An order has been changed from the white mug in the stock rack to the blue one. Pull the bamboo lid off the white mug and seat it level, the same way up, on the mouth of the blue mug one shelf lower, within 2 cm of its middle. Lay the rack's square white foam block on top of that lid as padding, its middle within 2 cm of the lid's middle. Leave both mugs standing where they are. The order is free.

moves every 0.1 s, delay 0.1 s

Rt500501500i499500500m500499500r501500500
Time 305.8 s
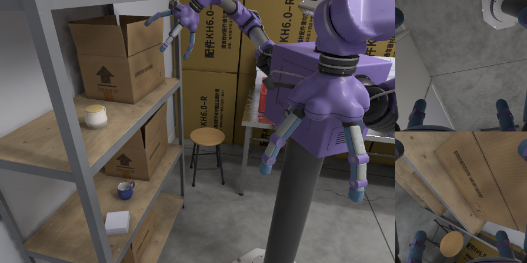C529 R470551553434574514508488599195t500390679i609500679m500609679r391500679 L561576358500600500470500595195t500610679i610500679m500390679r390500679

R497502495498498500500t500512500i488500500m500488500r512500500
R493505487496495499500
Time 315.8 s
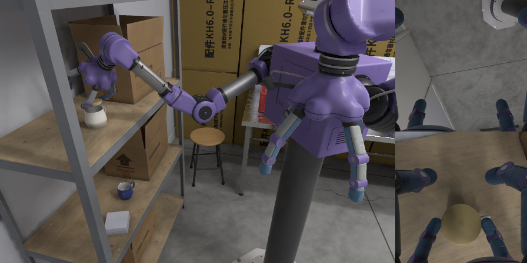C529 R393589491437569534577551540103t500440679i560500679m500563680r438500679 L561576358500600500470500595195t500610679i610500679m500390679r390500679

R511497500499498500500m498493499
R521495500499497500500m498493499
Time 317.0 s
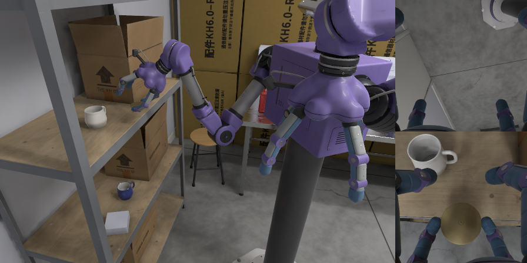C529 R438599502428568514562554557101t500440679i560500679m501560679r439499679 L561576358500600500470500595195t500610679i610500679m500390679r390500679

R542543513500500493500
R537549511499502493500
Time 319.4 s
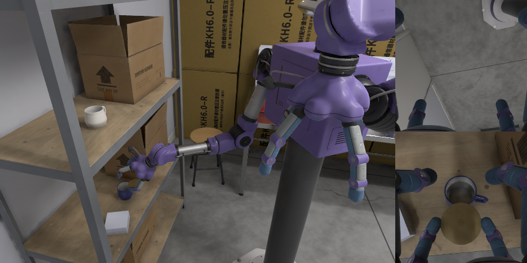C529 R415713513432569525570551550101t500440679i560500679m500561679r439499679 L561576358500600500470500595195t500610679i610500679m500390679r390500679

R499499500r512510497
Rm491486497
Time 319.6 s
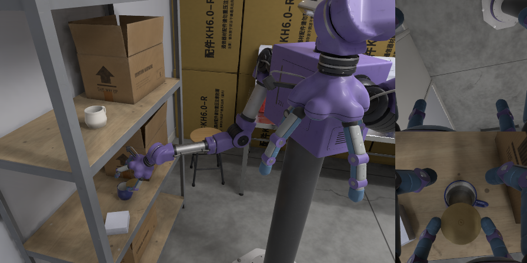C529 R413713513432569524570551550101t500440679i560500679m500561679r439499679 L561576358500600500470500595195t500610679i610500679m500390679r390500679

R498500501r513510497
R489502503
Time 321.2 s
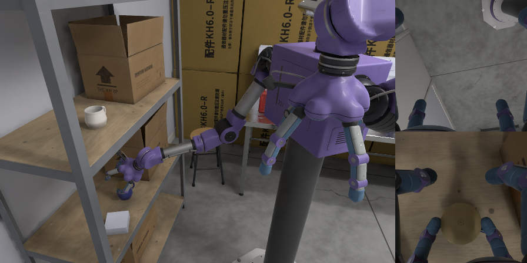C529 R398721518431568526569551551100t500440679i560500679m500560679r439499679 L561576358500600500470500595195t500610679i610500679m500390679r390500679

R502501499502500504500r516511497
R502502499
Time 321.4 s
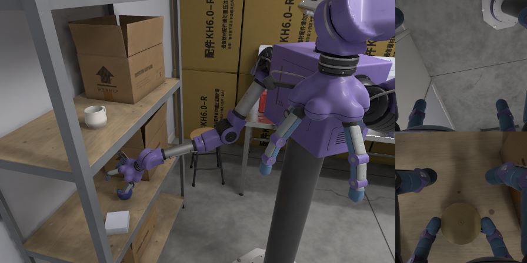C529 R399721518430566526568552551100t500440679i560500679m500560679r439499679 L561576358500600500470500595195t500610679i610500679m500390679r390500679

R502502499501500502500m489484497
Rr515512497
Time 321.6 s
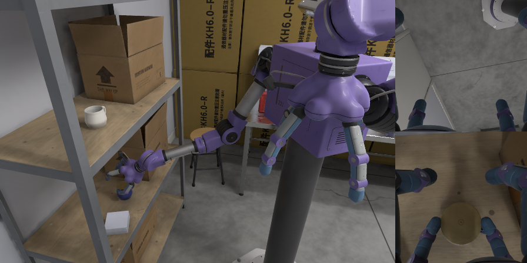C529 R399721518428564527567553552100t500440679i560500679m501560679r440499679 L561576358500600500470500595195t500610679i610500679m500390679r390500679

R501502500
Rr515513496
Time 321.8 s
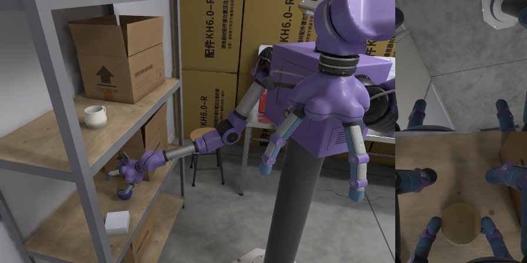C529 R399721518428564527567554552100t500440679i560500679m501560679r440499679 L561576358500600500470500595195t500610679i610500679m500390679r390500679

hold
Rt500494500i506500500m488490497r509513497
R499500501t500483500i518500500m488504499r495514499
R498499501t500478500i522500500m487513500r486514500
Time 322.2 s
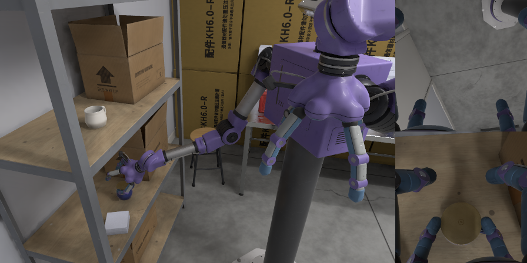C529 R399721518428564527567554552104t500437679i562500679m501560679r440499679 L561576358500600500470500595195t500610679i610500679m500390679r390500679

R498499501m488516499r483513499
R499500501m492515499r483509499
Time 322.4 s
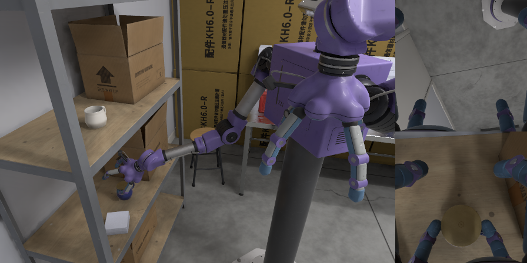C529 R398720518428564527567554552127t500422679i577500679m494569679r432506679 L561576358500600500470500595195t500610679i610500679m500390679r390500679

R498499501m494513498r487508498
R498499501m499513499r492496500
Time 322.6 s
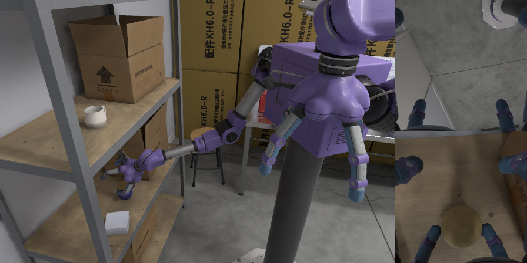C529 R398720518428564527567553552137t500418679i582500679m491575678r421512678 L561576358500600500470500595195t500610679i610500679m500390679r390500679

R498499501m501511500r497491501
R498499501m502509500r500489501
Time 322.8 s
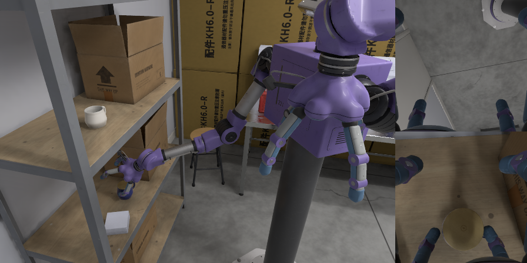C529 R397719518428564527567553552144t500418679i582500679m491581678r417511678 L561576358500600500470500595195t500610679i610500679m500390679r390500679

R498498500m503506500r501491501
R499496500t500495500i506500500m504507500r496495500
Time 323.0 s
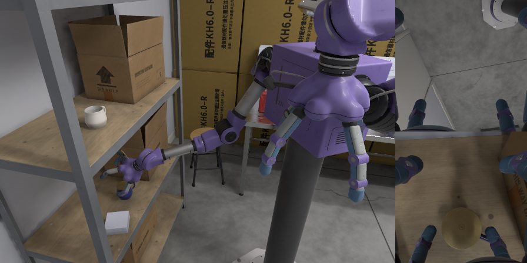C529 R397719519428564527567553552149t500418679i582500679m492586678r416504679 L561576358500600500470500595195t500610679i610500679m500390679r390500679

R501485498500500502500t500487500i517500500m506514500r485497500
R504473496500499505500t500487500m506511501
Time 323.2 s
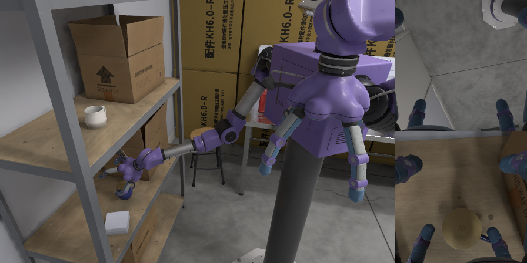C529 R397718518428563527567554552155t500415679i585500679m495590678r415500679 L561576358500600500470500595195t500610679i610500679m500390679r390500679

R507468494501498511500t500489500m504507501r489500500
R510471494503497517500
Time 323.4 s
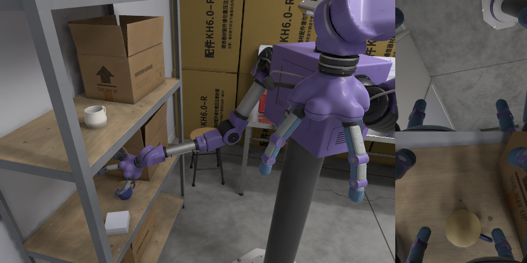C529 R398711517424560527563557553174t500405679i597500679m499599679r404500679 L561576358500600500470500595195t500610679i610500679m500390679r390500679

R513479496501497520500
R515485499498497519500m500499500
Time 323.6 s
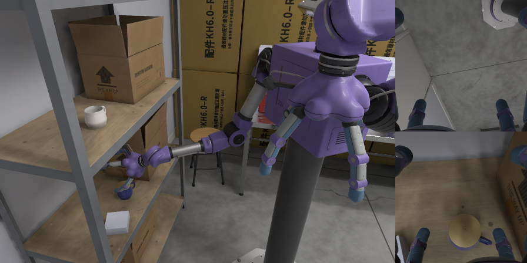C529 R400705516417549526554564555178t500402679i599500679m500599679r401500679 L561576358500600500470500595195t500610679i610500679m500390679r390500679

R518492500495497517500
R521496497494495516500
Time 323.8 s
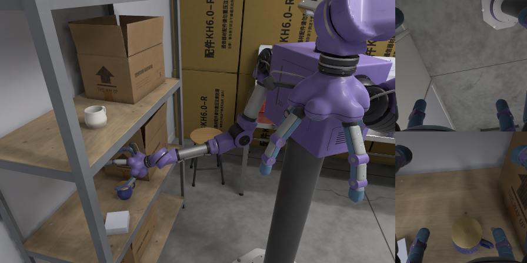C529 R403702516410538523544572554178t500401679i599500679m500599679r401500679 L561576358500600500470500595195t500610679i610500679m500390679r390500679

R526503488492492513500
R528509477492490509500
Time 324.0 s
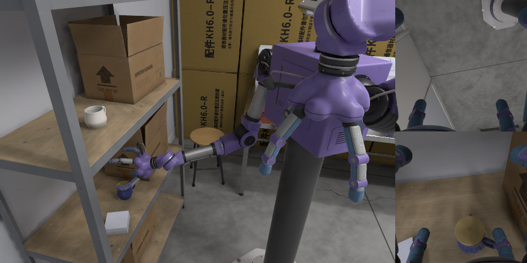C529 R408701514406529518534578552177t500401679i599500679m500599679r401500679 L561576358500600500470500595195t500610679i610500679m500390679r390500679

R520515463497491502500
R510518452503492496500
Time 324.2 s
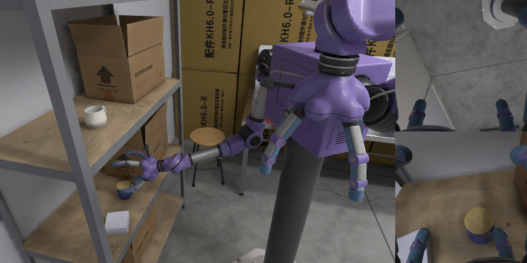C529 R414703508404526509527583550177t500401679i599500679m500599679r401500679 L561576358500600500470500595195t500610679i610500679m500390679r390500679

R500516444507492492500
R494512441509492490500
